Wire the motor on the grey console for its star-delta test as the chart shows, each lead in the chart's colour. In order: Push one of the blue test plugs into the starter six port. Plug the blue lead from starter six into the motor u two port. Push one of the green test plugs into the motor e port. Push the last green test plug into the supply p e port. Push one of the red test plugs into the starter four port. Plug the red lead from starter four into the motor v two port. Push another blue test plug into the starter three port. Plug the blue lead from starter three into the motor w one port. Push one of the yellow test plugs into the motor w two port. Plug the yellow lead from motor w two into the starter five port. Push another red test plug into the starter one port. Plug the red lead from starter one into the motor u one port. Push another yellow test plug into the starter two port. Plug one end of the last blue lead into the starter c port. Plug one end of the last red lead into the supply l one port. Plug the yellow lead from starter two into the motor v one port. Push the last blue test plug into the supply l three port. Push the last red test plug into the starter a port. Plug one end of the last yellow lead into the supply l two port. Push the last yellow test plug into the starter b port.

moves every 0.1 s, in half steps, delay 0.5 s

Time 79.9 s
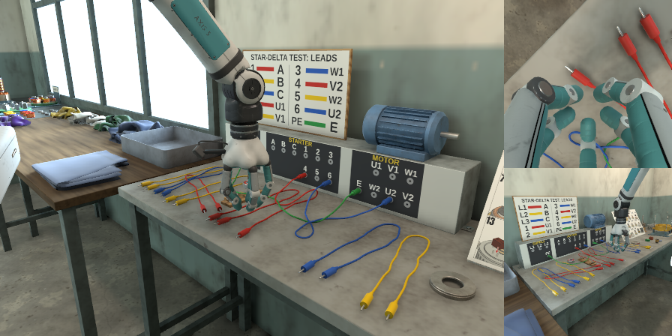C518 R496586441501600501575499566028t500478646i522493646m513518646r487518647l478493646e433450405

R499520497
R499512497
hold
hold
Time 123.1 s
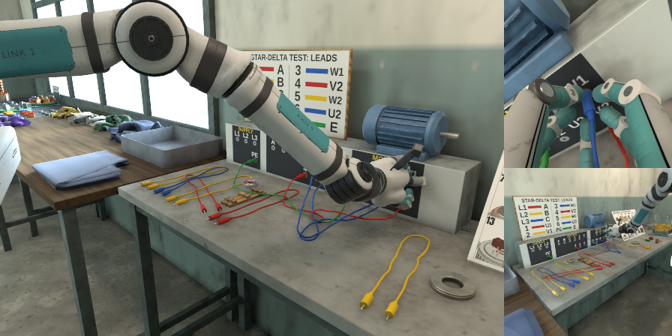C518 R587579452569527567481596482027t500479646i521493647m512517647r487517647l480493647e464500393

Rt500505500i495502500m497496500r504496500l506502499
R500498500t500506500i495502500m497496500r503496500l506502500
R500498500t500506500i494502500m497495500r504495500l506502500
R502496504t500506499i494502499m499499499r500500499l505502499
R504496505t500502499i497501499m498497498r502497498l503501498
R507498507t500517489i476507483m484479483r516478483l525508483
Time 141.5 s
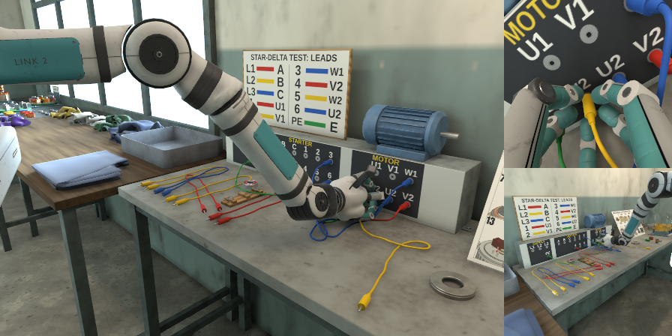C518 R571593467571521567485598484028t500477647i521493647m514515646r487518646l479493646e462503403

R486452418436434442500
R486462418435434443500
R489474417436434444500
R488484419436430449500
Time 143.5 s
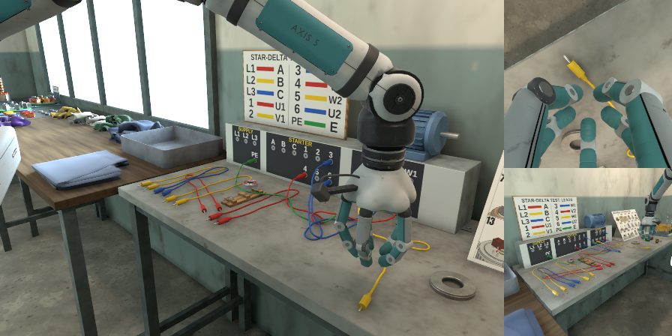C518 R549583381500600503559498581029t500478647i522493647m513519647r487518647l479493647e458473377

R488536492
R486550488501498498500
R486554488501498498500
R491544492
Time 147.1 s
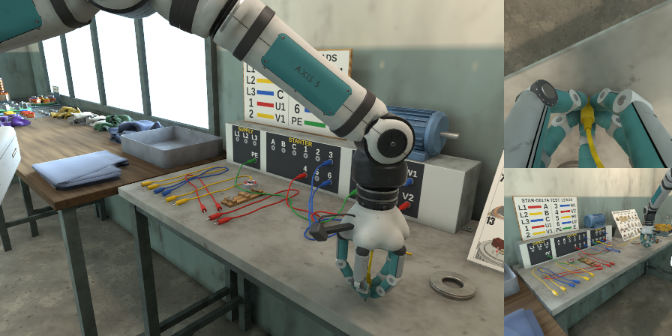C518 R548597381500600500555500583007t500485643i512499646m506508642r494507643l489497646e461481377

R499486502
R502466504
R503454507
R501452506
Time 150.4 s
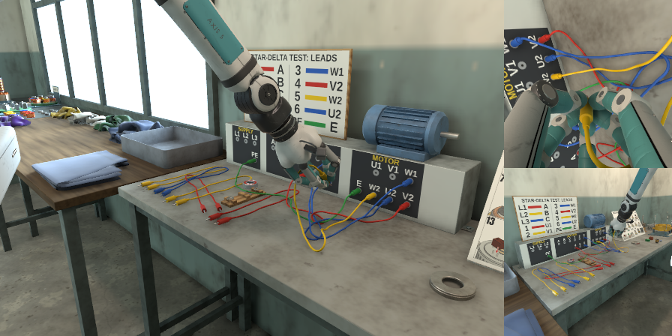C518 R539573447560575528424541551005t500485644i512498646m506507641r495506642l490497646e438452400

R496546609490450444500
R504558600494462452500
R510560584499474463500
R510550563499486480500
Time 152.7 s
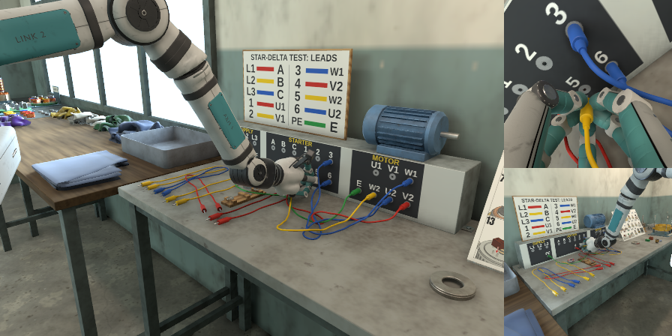C518 R539593499566533567467594487005t500485644i512499646m505507641r495506642l490497646e449489423

R505498503
R503504502
R503506502
R502508501
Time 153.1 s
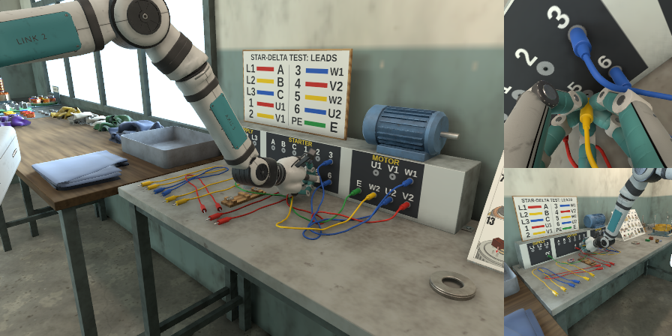C518 R540593501567532567468594487005t500485644i512499646m505507641r495506642l490497646e449490424

R503512502
R507510505
R508508506
R499500497500500500500
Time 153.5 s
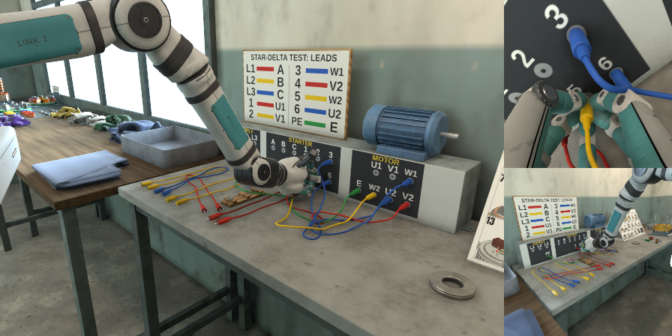C518 R541594502567532567468594487005t500485644i512499646m505507641r495506642l490497646e449492424

hold
Rt500518487r515480480
hold
hold
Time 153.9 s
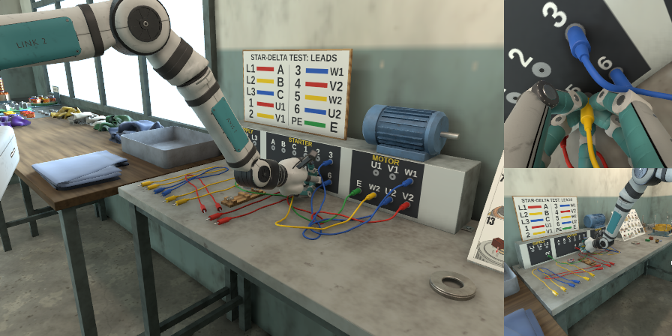C518 R541594502567531568468594488005t500485643i512499645m505507641r495506642l490497646e449494424

hold
R499500497t500518489r515480481
R498500496t500512493i477505483m491487490r510487489l523507483
R496500495t500501499i495499495m500500501r500501499l504501495
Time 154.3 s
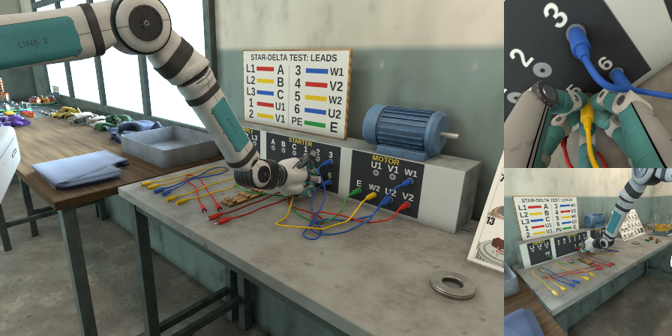C518 R541594502567531568469594488005t500485643i512499646m505507641r495506642l490497646e449493424

R496500495499500502500t500495503i507495501m506509505r494510505l491497501
R493498488493496510500t500494503i508495501m507509505r493511505l490497501
R490496483487492515500t500494503i508495501r493511504l490497501
R493494485490494510500t500497501i505498501r495509503l495498501
Rt500499500i501499500l499500500
Rt500501500m500501500r498504501l501500500
Ri499500500
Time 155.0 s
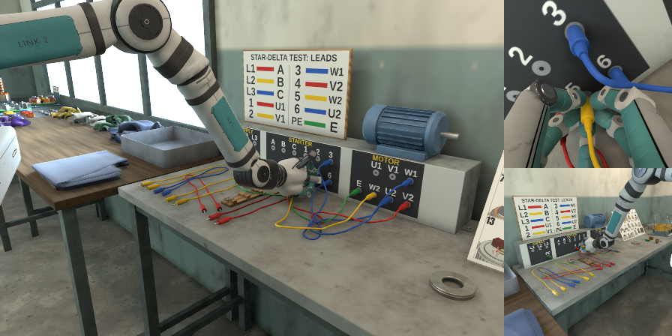C518 R541594502566533568467594487014t500482645i515496645m508512644r492511644l486495646e449492424

Ri500500501m499499500r500500499
Rt500504500i497501500m497496500r504495499l503501500
Rt500505500i496502500r504494499l504502500
Rt500505500i495502500r501499500l505502500
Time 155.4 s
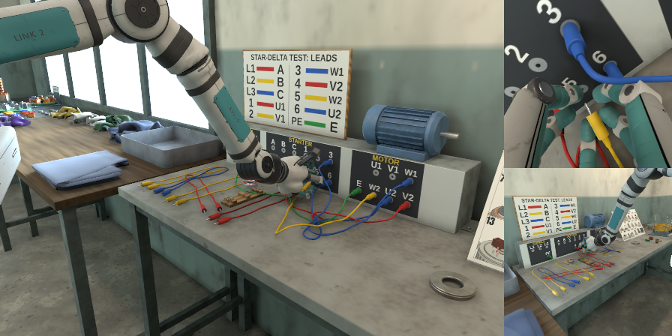C518 R539594500562540568462590481029t500478647i521493646m512517647r486520648l479493647e449488422

R500496500t500505500i495502500m499501499l505502500
Rt500505500i495501500r500501499l505501500
Rt500506500i495501500l505501500
Rt500506500i495501500m500501500l505502500
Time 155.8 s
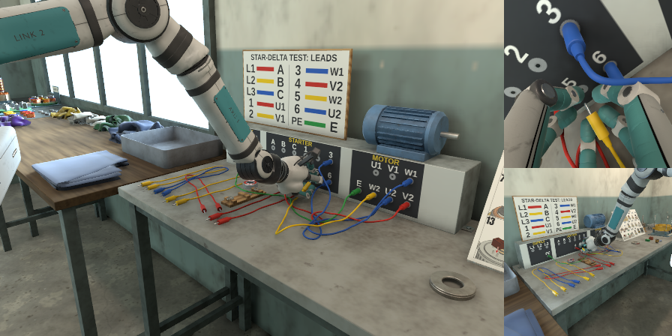C518 R539594500562540568462590481025t500481647i519494647m512515647r487518647l481494647e449488422

Rt500506500i494502500l505502500
Rt500507499i494502499l506502499
Rt500507499i492502501l508502501
Rt500508499i491501500l507502501
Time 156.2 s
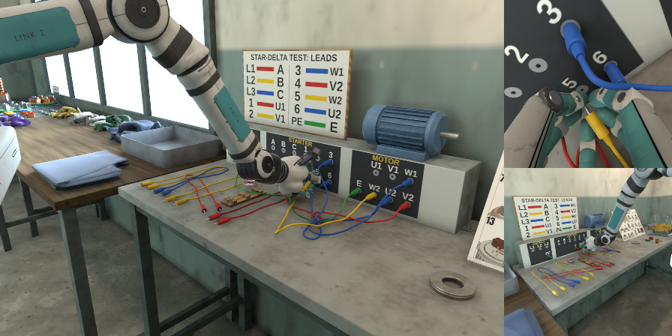C518 R540594500562540568462590481020t500487647i514496647m511514647r486518647l486496647e449488422

Ri490501499l509501499
Ri490500497l505499498
Rt500517490i477504487m489486491r510486492l523504487
Rt500533476i456511463m478470473r522470474l544510464
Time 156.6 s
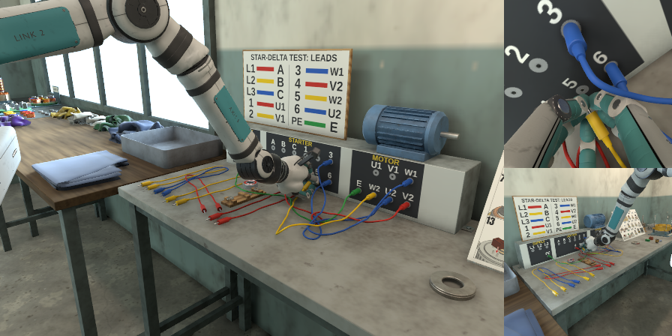C518 R540594500562540568462590481017t500493648i511499648m512515647r486518647l491498648e449488422

Rt500542460i447514436m471461451r529462454l555512437
Rt500541460i447511434m471464450r529464453l555508434
Ri449510437m474463451r524464455l553506436
R501498498
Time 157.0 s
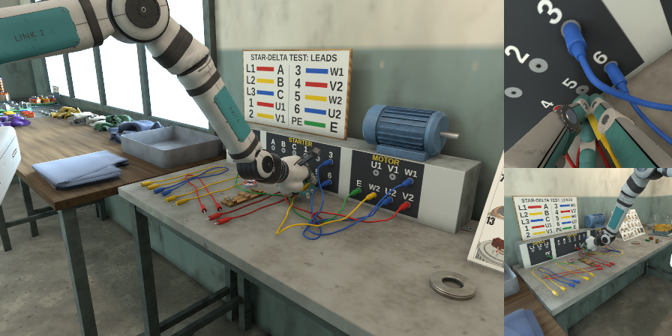C518 R540594500562540568462590481016t500494650i509501651m512516647r487518647l492500650e449488422

hold
R502498501l554507435
R505496503
R507496505
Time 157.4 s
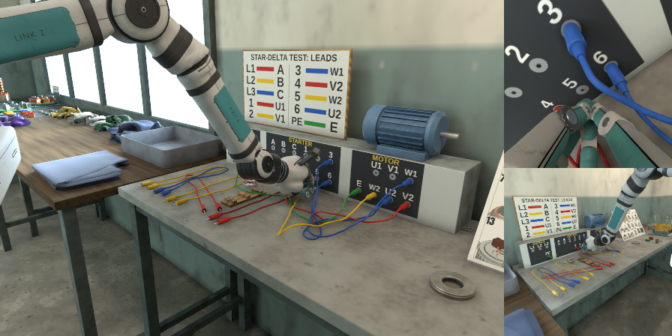C518 R540594500562540568462590481005t500498647i503506647m507513645r492513644l496505648e449488422

R507498505
R507498505
R507498505
R507498505
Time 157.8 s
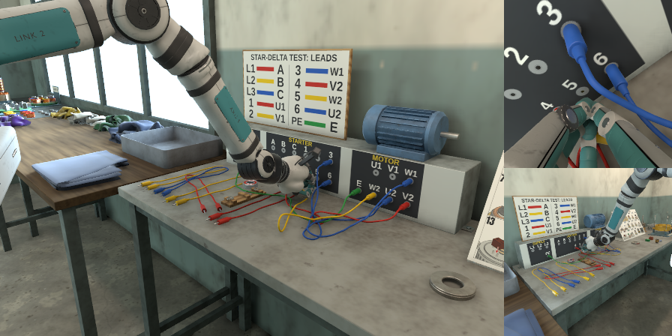C518 R540594501562540568462590481006t500498648i503506648m507513645r491513644l495504649e449488422

R505496506
R504496505
R505496506
R509498508
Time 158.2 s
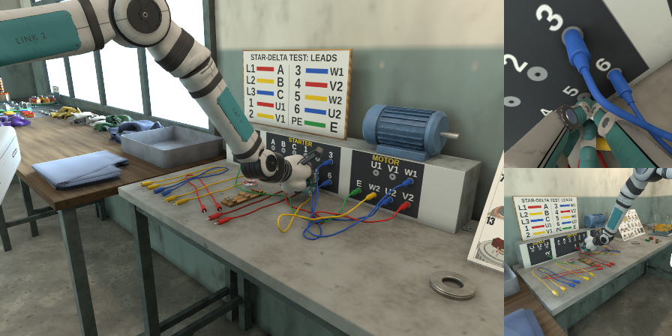C518 R542594502562540568462590481006t500498648i503506648m507513645r491513644l495504649e449490423

R512498511
R515498513
R516498516
R518498517r525464455
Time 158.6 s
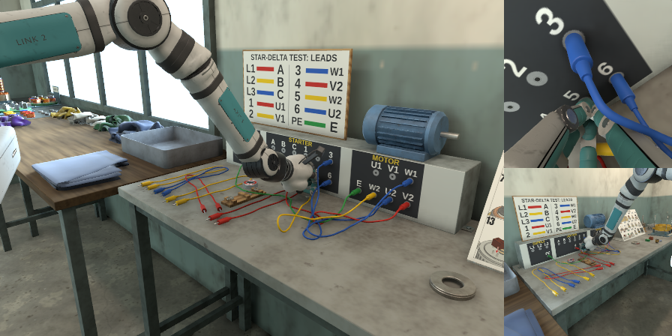C518 R543594503562540568462590481006t500498648i503506648m507513645r491513644l495504649e450491423

hold
hold
R509498508t500539463i450509440m475462454r524465457l553506438
R502498501t500524478i464505464m481470472r519473474l539505463
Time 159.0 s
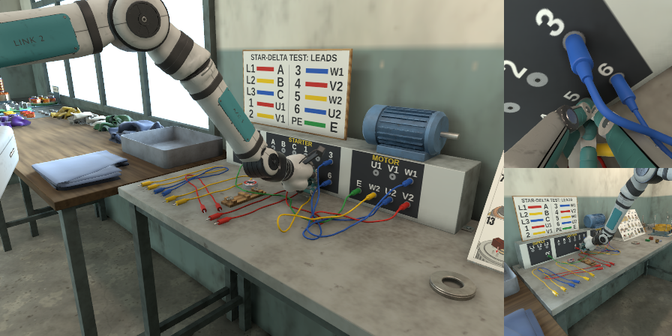C518 R543594503561541568462590480006t500498647i503506647m507514645r491513644l495505649e450492423

R500498500t500499494i492498489m495489493r506491494l510498488
R500496500t500482500i516491498m505502501r497503502l484491499
R493494495t500483501i516491500m506503502r495504503l485492499
R490490490t500487502i514492502m506504503r494505504l488493501
R492494490t500491502i509494502m503503502r495504503
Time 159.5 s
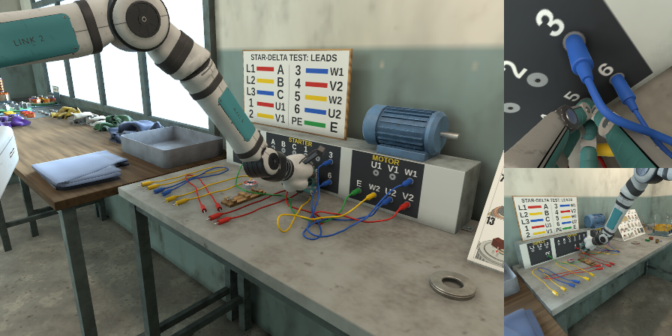C518 R543594503561541568462590480006t500498647i503506647m507514645r491513644l495505649e450492423

R497496493t500494501i506496501l498497500
Rt500497501r498502501
Rt500499500m500500499
Rt500501500i500501500m498498499r502498499l502501500
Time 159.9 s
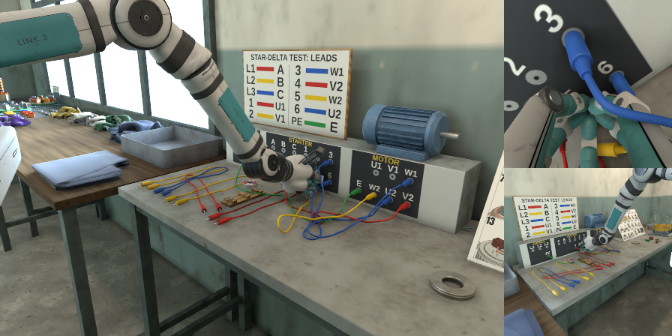C518 R542594503561541568462590480016t500487645i512499645m510515645r490514645l486498646e450491423

Rt500505500i496502500m497495500r505495499l505502500
R498498499m497496500r505494499
Rt500505500i495502500m497496500l506502500
Rt500505500i495502500m497495500r503495500l506502500
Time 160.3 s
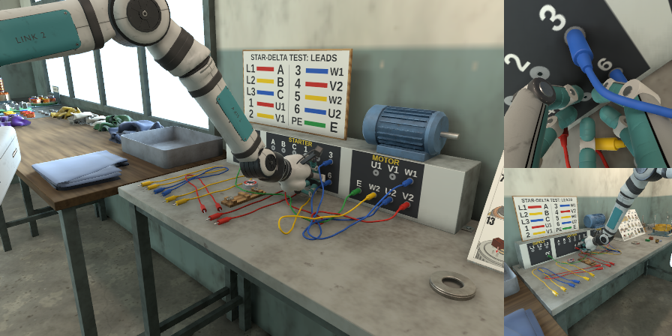C518 R541594502562540568462590481028t500478647i520493647m513517647r486518648l480494647e449489423

Rt500505500i495502500m497496500r503495500l506502500
Rt500505500i495502500m497495500r503495500l506502500
Rt500505500i495502500m496495500r504495500l506502500
Rt500506499i494502499m496495499r504494500l508502501
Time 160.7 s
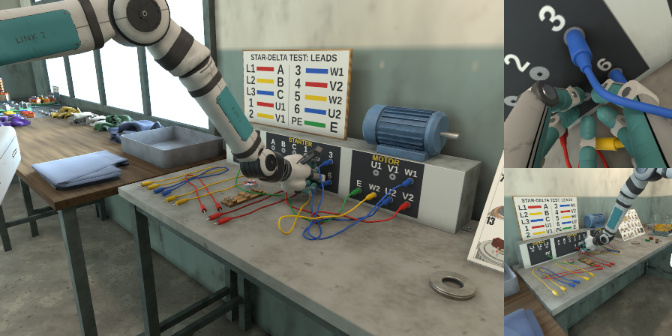C518 R541594502562540568462590481020t500482647i518493647m510514647r490515647l483495647e449489423

Rt500507499i493502499m495493501r505492501l509503500
Rt500507499i492503501m494493500r506491499l510503498
R501498498t500508498i491503500m494492497r507490496l510503496
Rt500510498i489504498m493492496
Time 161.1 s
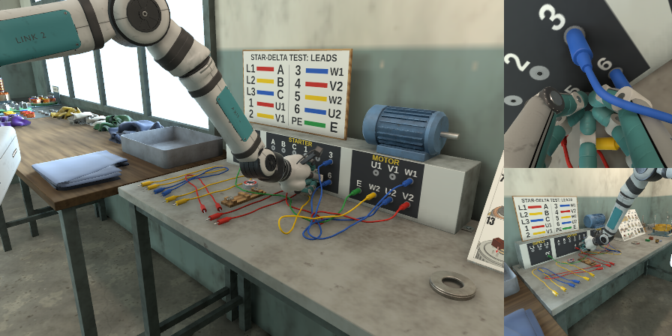C518 R541594502562540568462590481009t500488647i513496647m507510647r493510648l489497648e449490423

R501498498m494492496
R502496501t500518491i477508488m486481488r514480488l522507488
R505496503t500532476i455514465m472462465r528460464l545513465
R507498505t500543459i442519436m465451436r536449435l558517436
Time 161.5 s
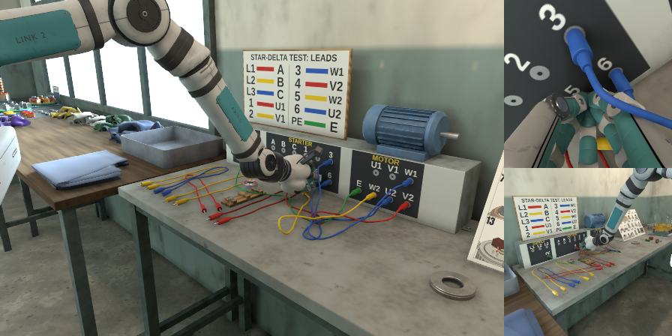C518 R541594502562540568462590481005t500490649i511496650m506508652r494509652l491497652e449490423

R509498508t500503497i494502498m497496498r503494498l504500499
R511498512t500503497i494502497l504500498
R514498515t500514491i478507488m486481488r514479487l521505489
R516500519t500528479i458513468m475463467r527461466l541511468
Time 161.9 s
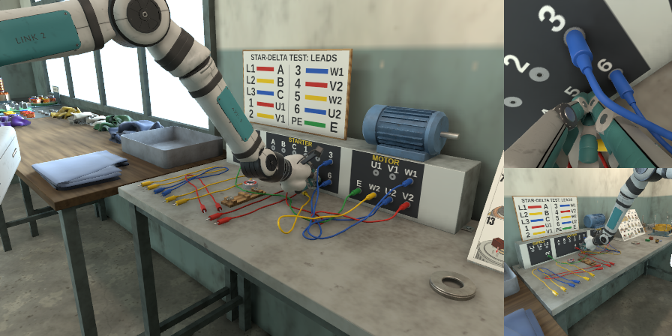C518 R542594502562540568462590481003t500492650i509497652m505507651r494509652l492499651e449490423

R518500520t500544458i442517430m465448428r538446426l558516429
R520500524l557516430
R522500527
R503502502500500500500
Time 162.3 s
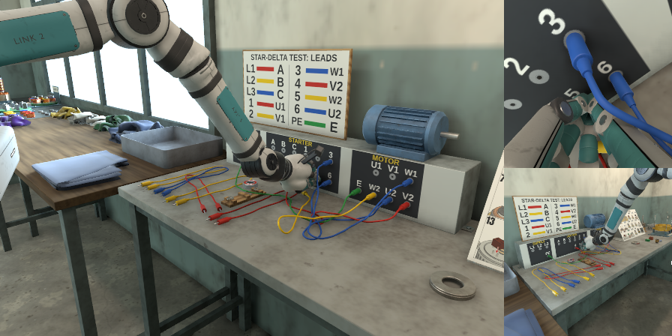C518 R542594502562540567462590481005t500491649i508498651m505509652r493510653l492499651e449491423

Rt500543459
hold
hold
R504498505
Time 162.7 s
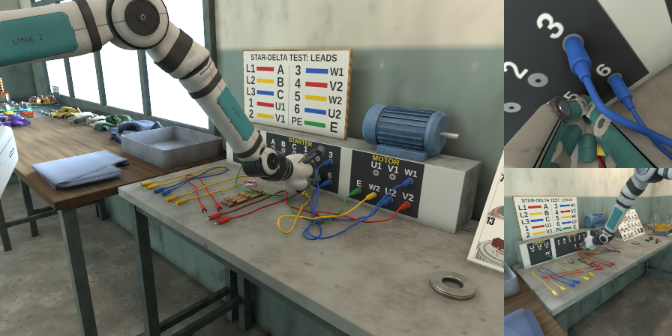C518 R543594502562541567462590481001t500493648i506499650m502507650r493508652l495500650e450491423

hold
Ri444517431
hold
hold
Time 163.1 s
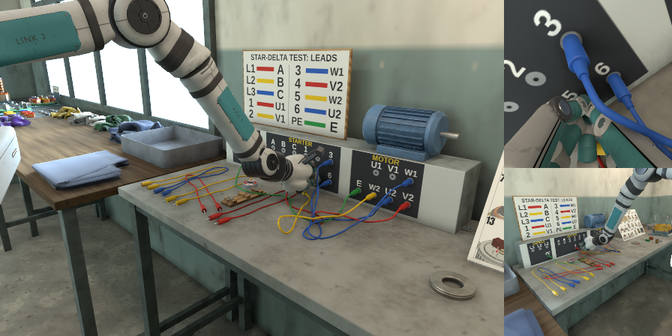C518 R543594502562541567462590480001t500493648i506499650m502507650r493508652l495500650e450490423

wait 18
R500498500t500542461m467450430r538449430
R497498498t500537467i450515445m470455444r535453441l550514445
Rt500515486i471509474m483473473r522471471l529508474
R496498495t500490498i500499492m501498492r504496490l500499493
R484494481t500485499i515494497m511512497r493511495l483494497
R469488467501502503500i514496497m510512497r494510496l484495498
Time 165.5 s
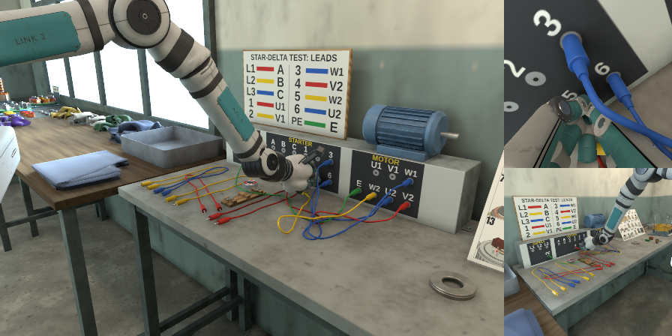C518 R543594502562541567462590480001t500493648i506499650m502507650r493508652l495500650e449491423

R457472456500510517500m508510500
R451462452502520536500
R458456462504538554500
R472458474507554568500
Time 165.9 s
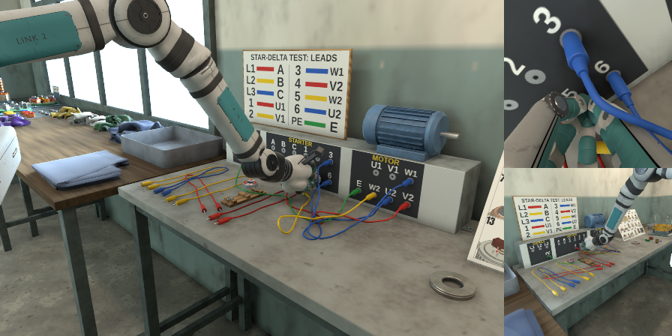C518 R542594502562541567462590480004t500489647i507497649m503507649r493508651l494498649e449490423

R480458484511564573500
R483462486511570568500
R487466491509562554500
R491474496506550541500
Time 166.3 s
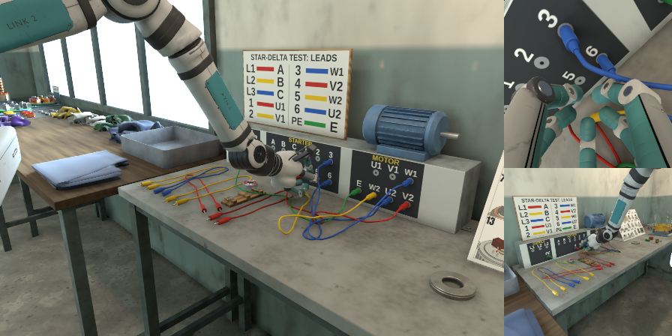C518 R534590493561548563449584485028t500477647i520493646m512518646r487518647l479493647e446477420

R495478494503544534500
R495478494503548534500
R495470494505562539500
R493464493504578547500
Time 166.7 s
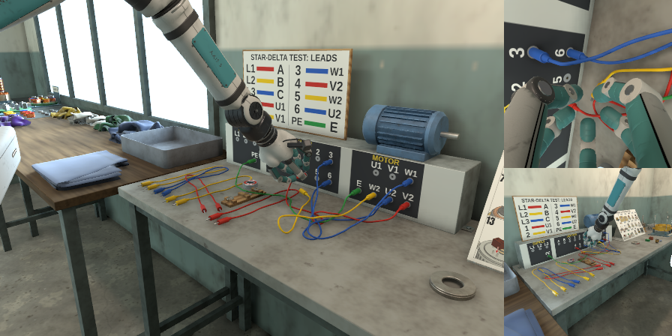C518 R529582488553574541415548523029t500477647i521493646m513518646r487518647l478493647e438464419

R490462493503586548500
R490460493500588546500
R493458493496586541500
R495456497495580535500
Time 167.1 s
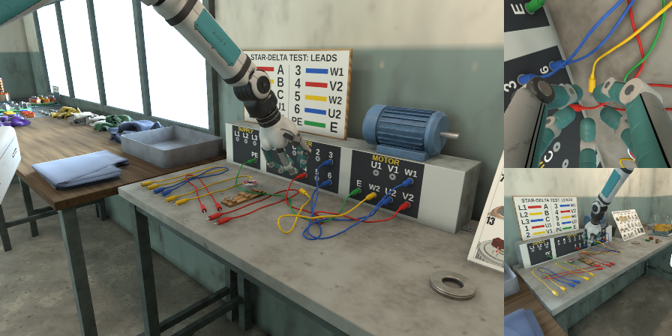C518 R527578487542587526420522556029t500477647i521493646m513518646r487518647l478493647e436462420

R498460503496564527500
R501466506498544518500
R501480503499522509500
R499492497501506503500
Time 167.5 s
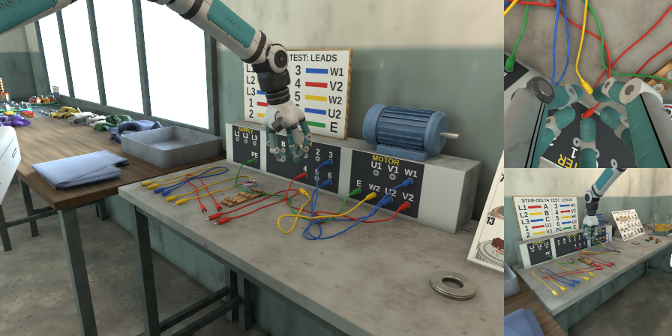C518 R524570486520598508465499594029t500477647i521493646m513518646r487518647l478493647e438468422

hold
R499498497
hold
R499502494t500498500i502499500m502502500r499502500l498500500
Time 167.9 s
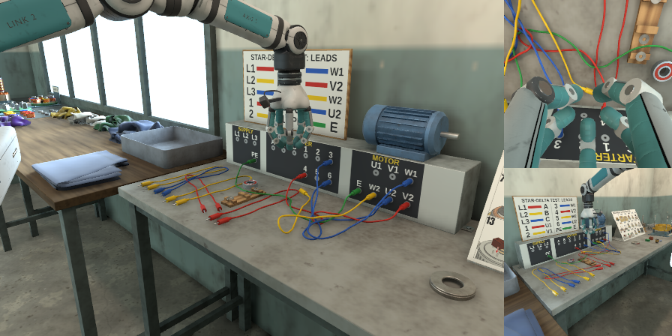C518 R524562486501600500514500599029t500477647i521493646m513518646r487518647l478493647e444479425

R499508480499500502500
R501518460499498502500r499502500
R502530441499494502500
R503536429499490502500
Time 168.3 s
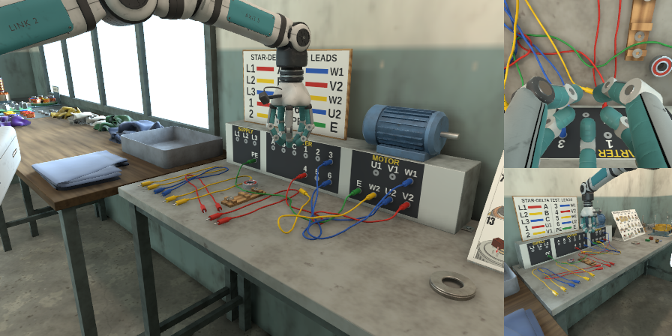C518 R524561486500600500516500599029t500477647i521493646m513518646r487518647l478493647e444480425

R504540420501488498500
R502542419504486498500
R501540421502488497500
R501538428501492498500
